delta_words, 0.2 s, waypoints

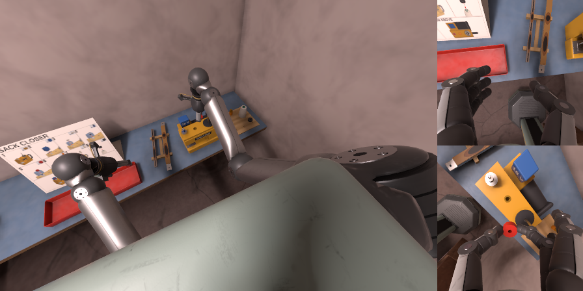R -94 560 519, -9 99 13, 10 -12 99, 20, tips 0 -20 144, 23 78 145, 0 17 146, -23 77 145. L -434 589 250, -13 92 38, 94 -1 33, 68, tips 0 44 145, 23 -42 147, 0 -42 147, -23 -42 147. Base. Camera 842, 0 85 52, 100 0 0

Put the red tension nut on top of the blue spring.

R left 49 down 9 near 15 tipnear 3 ccw 3 tipright 3 close 15t500510497i500500500m500485494r500500500 L right 0 open 1t500501500i500500500m500500500r500500500 B500500500
